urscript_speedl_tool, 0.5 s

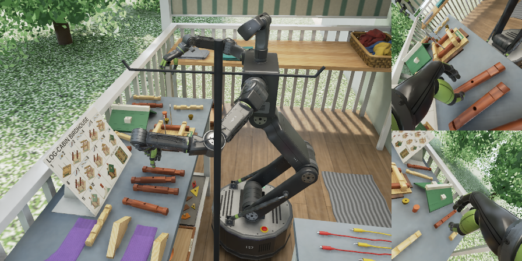R -182 708 1811, -22 97 -11, -89 -24 -39, 36, tips 15 21 125, 24 72 125, 7 73 125, -10 41 66, -21 39 60. L -207 874 1152, 0 100 0, -19 0 -98, 36, tips 15 -21 124, 23 -73 125, 6 -72 125, -10 -40 66, -21 -39 60. Base. Camera 942, -1 53 85, 100 3 0

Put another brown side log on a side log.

speedl(in_tool([0.000, 0.000, 0.000, 0.00, 0.00, 0.00]), a=5) # right
rq_move(158) # right
set_thumb([0.000, 0.000, 0.000]) # right
set_index([0.000, 0.000, 0.000]) # right
set_middle([0.000, 0.000, 0.000]) # right
set_ring([0.000, 0.000, 0.000]) # right
set_little([0.000, 0.000, 0.000]) # right
speedl(in_tool([-0.006, -0.007, 0.055, 0.00, 0.00, 0.02]), a=5) # left
rq_move(159) # left
set_thumb([0.000, 0.000, 0.000]) # left
set_index([0.000, 0.000, 0.000]) # left
set_middle([0.000, 0.000, 0.000]) # left
set_ring([0.000, 0.000, 0.000]) # left
set_little([0.000, 0.000, 0.000]) # left
set_base([0.000, 0.000, 0.000])
